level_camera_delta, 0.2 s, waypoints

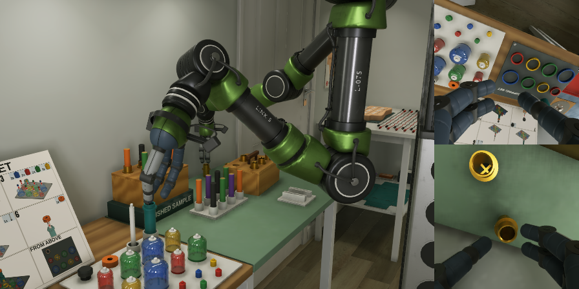R -42 479 1662, -1 99 -11, -11 -11 -99, 32, tips 0 -25 145, 12 24 147, -12 24 147. L -108 269 726, -28 96 3, -29 -5 -95, 25, tips 0 21 145, 12 -21 146, -12 -20 146. Base. Camera 554, 0 25 97, 100 0 0

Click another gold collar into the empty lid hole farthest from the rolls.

R500504500500500500501t500500500i500500500m500500500 L499500500500500500499t500500500i500500500m500500500 B500500500
